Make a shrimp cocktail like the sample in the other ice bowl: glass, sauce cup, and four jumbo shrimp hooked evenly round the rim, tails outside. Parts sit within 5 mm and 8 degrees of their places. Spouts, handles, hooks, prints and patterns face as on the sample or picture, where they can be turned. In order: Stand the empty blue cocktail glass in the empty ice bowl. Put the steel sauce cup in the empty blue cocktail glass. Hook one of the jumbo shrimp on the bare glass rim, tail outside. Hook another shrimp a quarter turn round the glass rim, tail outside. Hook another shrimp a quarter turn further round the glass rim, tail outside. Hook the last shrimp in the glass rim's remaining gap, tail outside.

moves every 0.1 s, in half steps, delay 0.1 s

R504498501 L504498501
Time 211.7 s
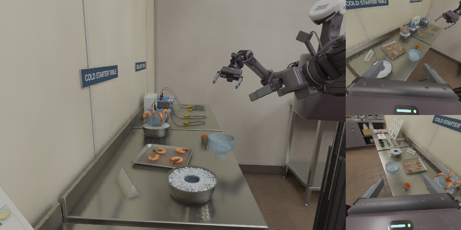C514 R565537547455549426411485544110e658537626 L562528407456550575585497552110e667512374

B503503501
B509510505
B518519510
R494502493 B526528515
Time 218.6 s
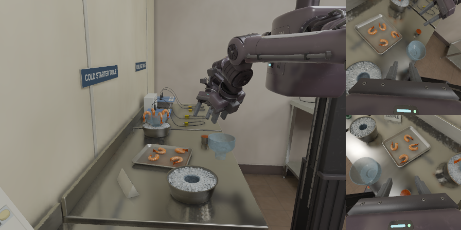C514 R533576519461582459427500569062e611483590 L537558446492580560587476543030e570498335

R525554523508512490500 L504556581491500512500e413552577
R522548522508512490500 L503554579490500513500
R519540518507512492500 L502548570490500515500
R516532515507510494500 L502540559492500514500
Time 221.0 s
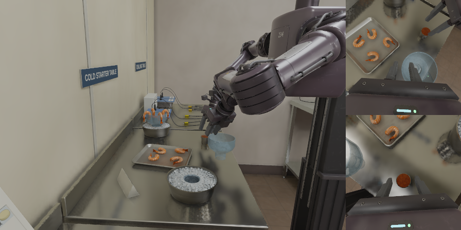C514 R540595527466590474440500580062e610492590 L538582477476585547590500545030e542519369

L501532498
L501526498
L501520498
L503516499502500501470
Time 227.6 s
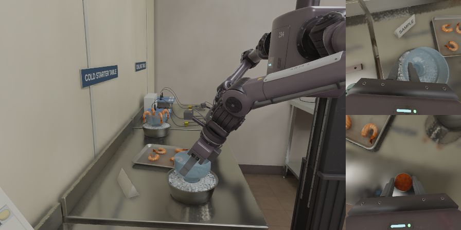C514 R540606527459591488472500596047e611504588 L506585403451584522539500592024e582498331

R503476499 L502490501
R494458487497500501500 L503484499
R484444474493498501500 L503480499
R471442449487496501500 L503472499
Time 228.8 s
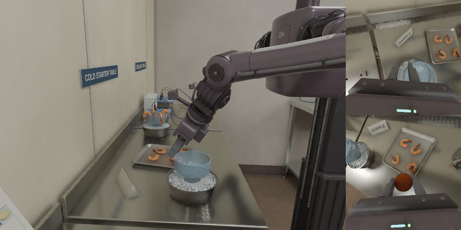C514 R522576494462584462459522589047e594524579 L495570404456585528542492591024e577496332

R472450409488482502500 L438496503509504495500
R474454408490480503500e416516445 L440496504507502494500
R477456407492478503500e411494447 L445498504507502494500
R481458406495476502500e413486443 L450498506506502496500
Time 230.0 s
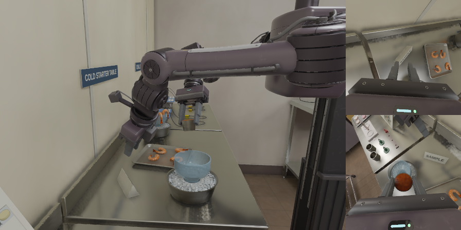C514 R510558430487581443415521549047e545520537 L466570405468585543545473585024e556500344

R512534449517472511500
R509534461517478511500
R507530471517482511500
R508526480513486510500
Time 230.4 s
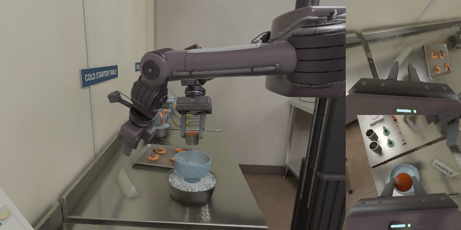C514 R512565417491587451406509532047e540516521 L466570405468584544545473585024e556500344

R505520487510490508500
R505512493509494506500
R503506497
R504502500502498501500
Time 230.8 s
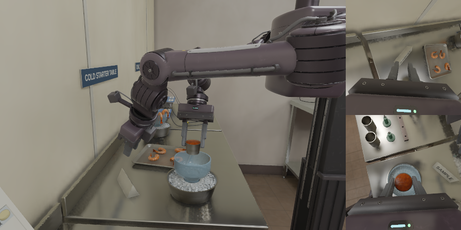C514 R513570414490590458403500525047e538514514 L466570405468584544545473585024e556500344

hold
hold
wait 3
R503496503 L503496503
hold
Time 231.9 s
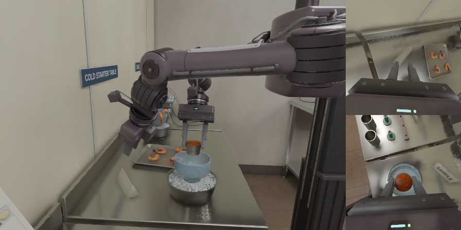C514 R513571413490591459403500524047e538513513 L466570405468584544545473585024e556500344

R502534505500502500500
R501542507
R502544505
R501538503
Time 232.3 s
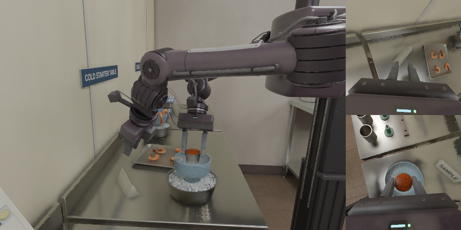C514 R513579414490591459403500525047e540516514 L466570405468584544545473585024e556500344

R504532501
R504526501
R503520503
R503516503
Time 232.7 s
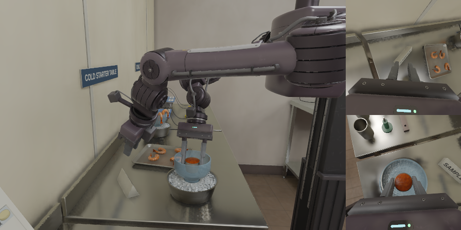C514 R513586414490591459403500525047e541519514 L466570405468584544545473585024e556500344

R501508503
R502504501499500502510
hold
R503498503500500500500
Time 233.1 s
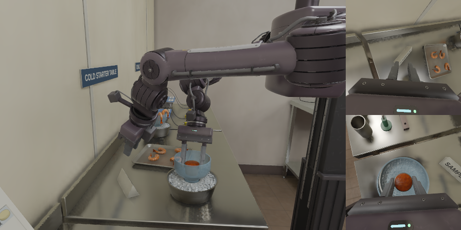C514 R513588414489591459403500524047e541520514 L466570405468584544545473585024e556500344

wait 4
R504498501
hold
hold
hold
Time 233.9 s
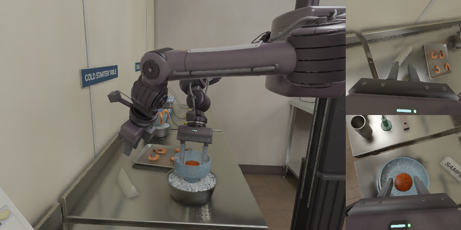C514 R513588414489591459403500524057e541520514 L466570405468584544545473585024e556500344

R502492501
R502480501
R503464503
R503450503500500500467
R501438507500504500500
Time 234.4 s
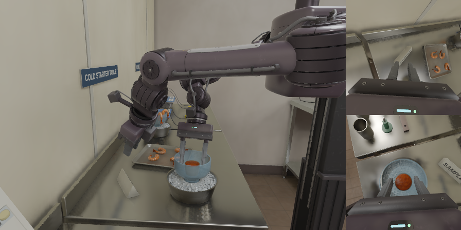C514 R513584414489591459403500524057e541519514 L466570405468584544545473585024e556500344

R502432512497510501500
R500444526497520503500
R497460540498530506500
R496476548495536507500e509512538
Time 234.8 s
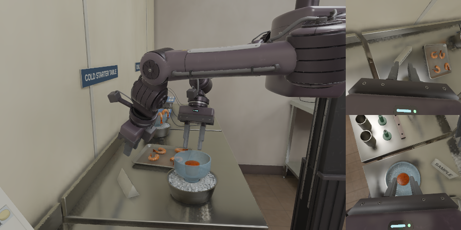C514 R513571417485590459405499532027e539515518 L466570405468584544545473585024e556500344

R496488554495538507500
R496498559495536507500
R496504563497536507500
R498512570497536507500
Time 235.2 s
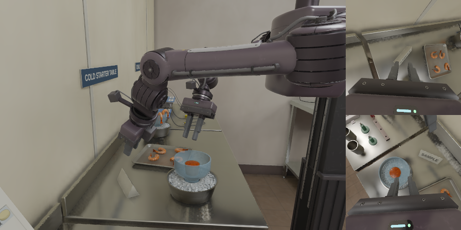C514 R511568428469587462418496557024e541517527 L466570405468584544545473585024e556500344

R498516575495536507500
R497520578495536507500
R497524578495536507500
R496528580495536507500
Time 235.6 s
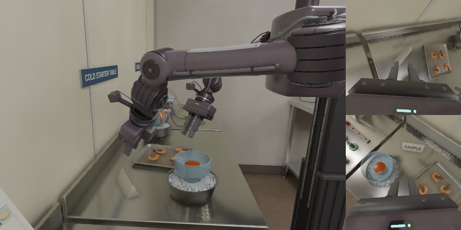C514 R510572444455584470437495578024e546521539 L466570405468584544545473585024e556500344

R497532583497538507500
R498534581497538507500
R498536579495536507500
R498540579495536507500
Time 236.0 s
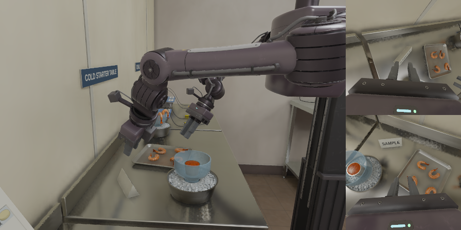C514 R508579461444581482462495592024e554524551 L466570405468584544545473585024e556500344

R499540577495536507500
R500540571497536507500
R500538565497534507500
R500534554496532505500
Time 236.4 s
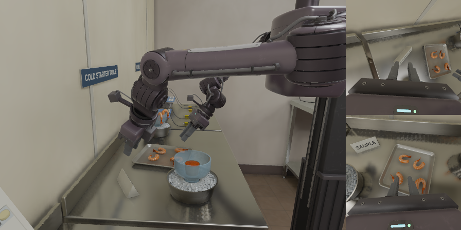C514 R508588478437578496489497599024e562524561 L466570405468584544545473585024e556500344

R499530545496528505500
R502526533498522506500
R501516524499518504500
R501510513499512502500
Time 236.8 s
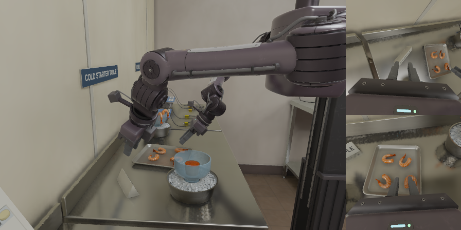C514 R507595488434575508511499599024e564523564 L466570405468584544545473585024e556500344

R501506507499506502500
R503502503
hold
hold
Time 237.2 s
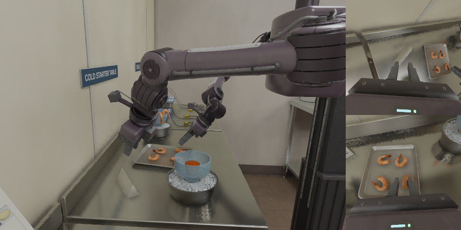C514 R507597490434574511517500599024e564523563 L466570405468584544545473585024e556500344

hold
R501510503
R501520503
R501526503
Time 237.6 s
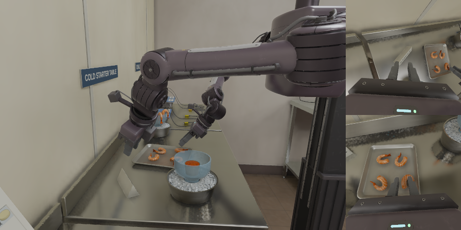C514 R507598490434574511517500599024e563523563 L466570405468584544545473585024e556500344

R502530501
R502528501500502500500
R504524501
R504520501
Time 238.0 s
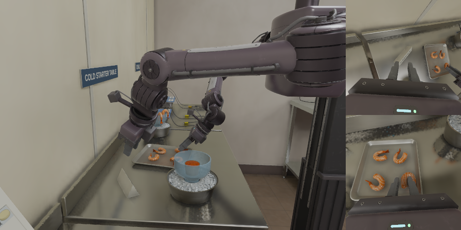C514 R507605490434574512518500598024e560522561 L466570405468584544545473585024e556500344

R502512501
R501508503
R501506503
R504502501
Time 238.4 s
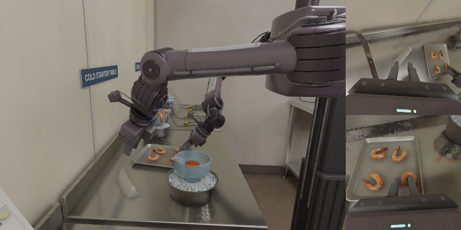C514 R507608490434574512518500598024e559521559 L466570405468584544545473585024e556500344

hold
R504498501500500500492
hold
hold
hold
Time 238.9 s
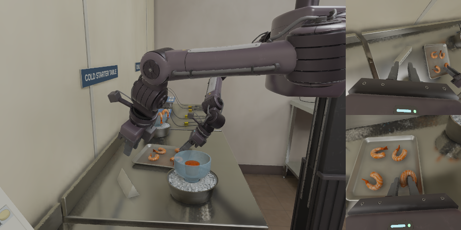C514 R507608490434574512518500598019e559521559 L466570405468584544545473585024e556500344

hold
hold
R501492503 L507496505501500496500
R501482503 L512494509503500493500
R504468501 L517490516506500490500
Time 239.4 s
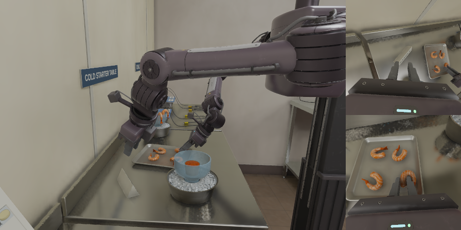C514 R507607490434574512518500598018e559521559 L466570406469584544544472585024e556500344

R503454499497498501500 L528488522510500485500
R506440491495492502500 L539482531515502478500
R507434483492484503500 L549476539517502473500
R509434471487476506500 L554474543517502473500
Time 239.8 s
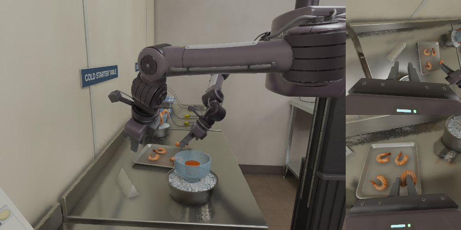C514 R507598489434574509515502599018e562521563 L472567410480584551541460582024e555500345

R514436460484470507500 L559472547517502473500
R517436453483468506500 L561470548518502471500
R519436447483468506500 L562468549518502471500
R520434444482470508500 L564468549518502471500
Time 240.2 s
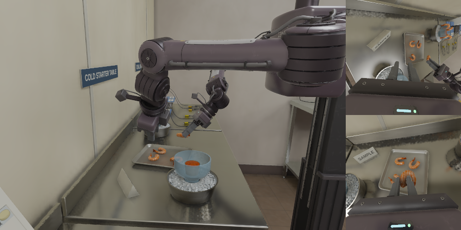C514 R510584481431571486494513599018e562509569 L483561420498578562531441575024e554500346

R522432440482468508500 L564468549517502473500
R525430439483468506500 L561468548517502473500
R524432441483468506500 L559468545518502471500
R523436442482468508500 L556470544520502471500
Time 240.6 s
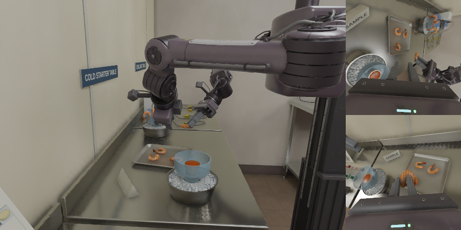C514 R514569467434564461470525592018e564503573 L497555431514568572517427566024e554502346

R522440446484470509500 L549472539519502475500
R520448456484474507500 L541476532515502478500
R516460465487476506500 L533480524513502479500
R514470475490480504500 L525486519511500483500
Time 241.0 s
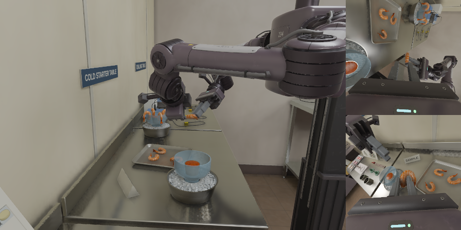C514 R519556456442555440449533579018e565500574 L507549439527553580503416555024e555506346

R511476483490484503500 L518488514507500488500
R506484490493490501500 L513492510505500493500
R504492495497494501500 L509496506504500495500
L506498502
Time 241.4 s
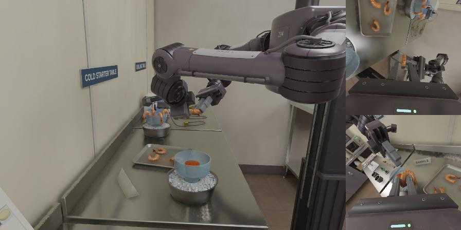C514 R521551451449549429439537570018e566499575 L511546442532545583494413550024e555508347

hold
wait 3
R503500499
hold
hold
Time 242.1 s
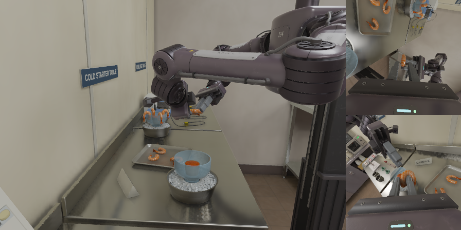C514 R521551451450549429438537569018e566499575 L511546442533544583493413549024e555508347

hold
L505502509
R504500501 L510506517
L514510523499500502500
L514512525
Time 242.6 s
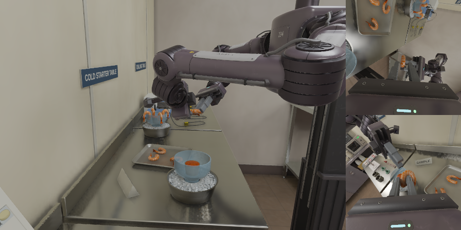C514 R521551451450549429438537569018e566499575 L512547444533544583493413549024e555509347

L512510524
L512508520
L509506514
L508506512
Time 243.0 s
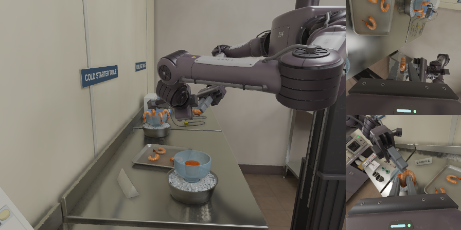C514 R521551451450549429438537569018e566499575 L514549449533545583494413549024e555511348

L507504509
hold
hold
L504498501502500501489
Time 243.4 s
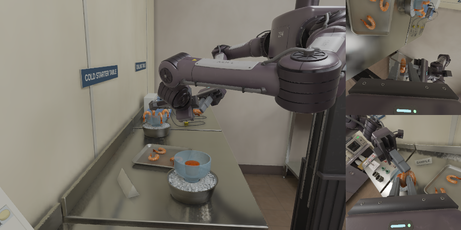C514 R521551451450549429438537569018e566499575 L515551451532545583494413549024e555512349

hold
hold
hold
L502500501
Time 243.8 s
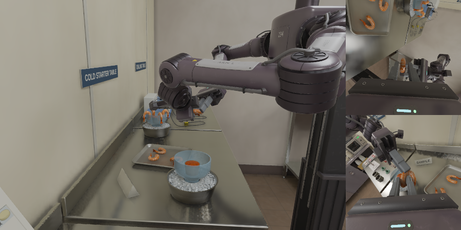C514 R521551451450549429438537569018e566499575 L515551451532544584494413548019e555512349

hold
hold
hold
R503498499500500500504
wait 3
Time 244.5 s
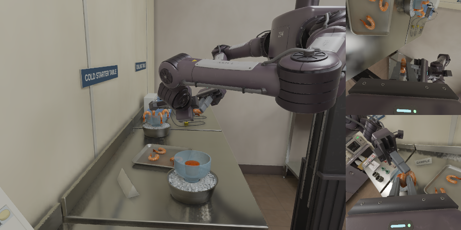C514 R521551451450549429438537569018e566499575 L515551451532544584494413548015e555512349

hold
hold
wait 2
R506496507e503494503
R510492513e510488508 Le496494500
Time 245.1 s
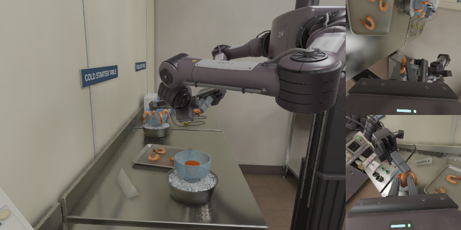C514 R521551451450549429438537569022e566499575 L515551451532544584494413548015e555512349

R518486520
R522482530500500500535 L504498501499500502500
R515488543501506496500 L504500500499502504500
R504500549504516491500 L503500497497504507500
